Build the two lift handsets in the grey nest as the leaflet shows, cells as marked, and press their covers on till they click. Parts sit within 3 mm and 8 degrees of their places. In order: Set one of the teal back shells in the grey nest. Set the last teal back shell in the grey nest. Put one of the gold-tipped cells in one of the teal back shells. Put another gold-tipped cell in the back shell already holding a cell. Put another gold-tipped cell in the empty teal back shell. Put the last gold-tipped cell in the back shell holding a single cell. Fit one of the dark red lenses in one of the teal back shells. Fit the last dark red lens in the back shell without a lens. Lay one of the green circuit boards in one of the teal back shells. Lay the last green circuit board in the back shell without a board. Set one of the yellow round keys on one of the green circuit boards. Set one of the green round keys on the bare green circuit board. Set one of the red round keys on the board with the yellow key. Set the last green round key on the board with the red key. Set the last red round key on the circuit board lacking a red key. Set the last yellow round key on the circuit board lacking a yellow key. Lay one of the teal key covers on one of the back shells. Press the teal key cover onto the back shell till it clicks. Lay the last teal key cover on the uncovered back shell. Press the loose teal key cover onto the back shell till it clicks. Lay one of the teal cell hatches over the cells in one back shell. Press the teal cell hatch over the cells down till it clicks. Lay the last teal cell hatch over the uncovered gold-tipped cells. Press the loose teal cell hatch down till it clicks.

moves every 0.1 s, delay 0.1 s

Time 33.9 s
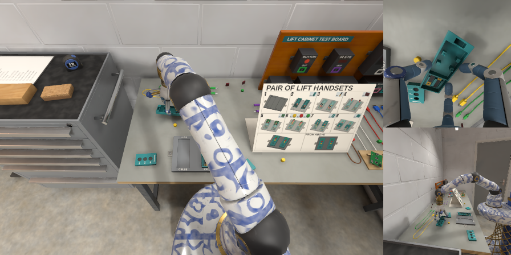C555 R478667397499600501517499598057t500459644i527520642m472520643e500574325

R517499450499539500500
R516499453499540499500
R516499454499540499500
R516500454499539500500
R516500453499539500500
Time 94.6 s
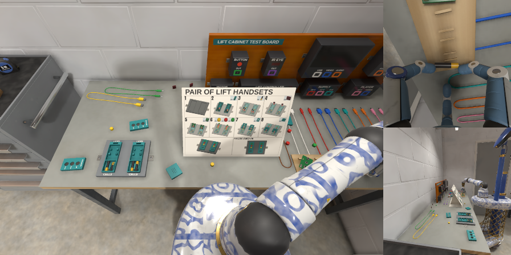C555 R687678325500600500565500576045t500467636i526516635m475514634e610599305

R500493500t500504496i496496496
R498486500
R489476501500499500500
R478468503e477463516
R465467505
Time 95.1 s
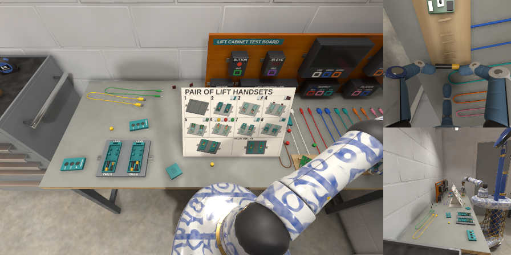C555 R684671325500600501564500577043t500468633i526518633m478513630e608593306

R455470505
R449472505499499500500
R448474505
R448475505499499501500
R449474505i497494498
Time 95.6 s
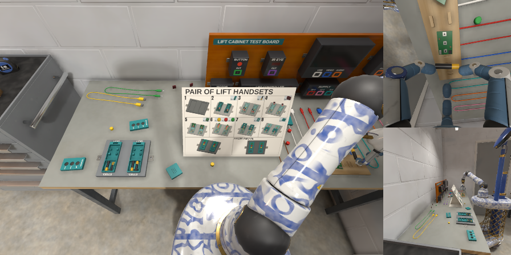C555 R660655328501600501564498577043t500468633i526518633m478513630e586567314

R449474505499499501500e457468497
R449474505499499501500
R448475506499499501500
R448474505499499501500
R449474505499499501500
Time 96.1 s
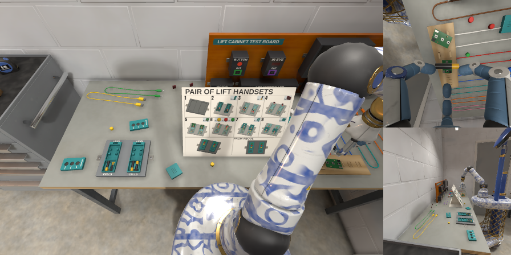C555 R635643331501600501563498578044t500467633i526517633m478513630e563549310

R449474506499499501500
R449474506499499501500
R449474505499499501500e471481466
R449474505499498500500
R449474506
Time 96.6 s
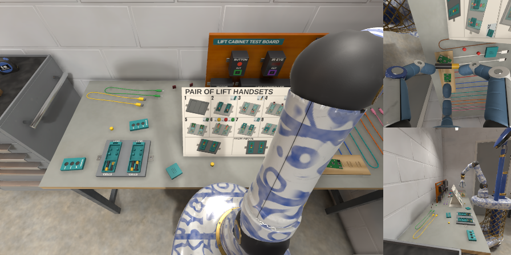C555 R606629334501600501561499579044t500467633i526517633m478513630e544536294

R449473506500499501500
R449474505500499501500
R449474505
R449474506500499500500
R448475506i498494498
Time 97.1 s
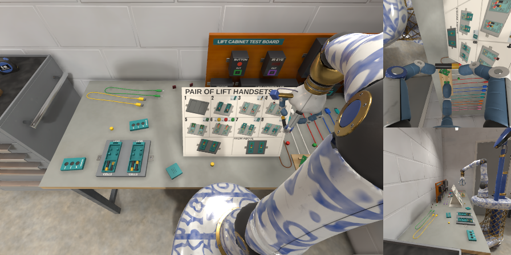C555 R579616337501600501559499580044t500467633i526517633m478513630e544530268

R447477505500499501500
R446483505500499501500
R445491506500499501500
R445505505500499501500
R447517503499498501500
